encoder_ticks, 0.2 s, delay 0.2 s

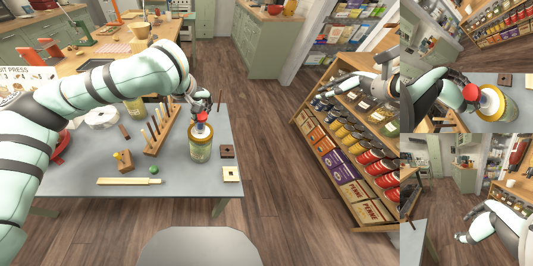R joints 29 68 18 125 96 -109 121, 489 -351 315, 41 50 -77, 77 -64 0, 19, tips 13 18 104, 13 61 105, 6 36 62. L joints 88 44 -54 115 97 -98 80, 464 -5 251, 0 0 -100, -79 61 0, 39, tips 13 -12 104, 20 -63 105, 5 -64 105. Torso joints 222. Base. Head 0 42. Camera 155 -2 540, 63 0 -77, 0 -100 0
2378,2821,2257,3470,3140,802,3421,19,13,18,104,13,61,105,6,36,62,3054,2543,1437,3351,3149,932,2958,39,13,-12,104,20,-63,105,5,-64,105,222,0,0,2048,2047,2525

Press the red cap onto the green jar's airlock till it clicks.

2378,2821,2257,3470,3140,802,3420,19,13,17,104,13,61,105,6,37,62,3035,2541,1435,3354,3127,944,2952,24,14,-25,102,19,-56,104,5,-57,103,222,0,0,2048,2046,2525
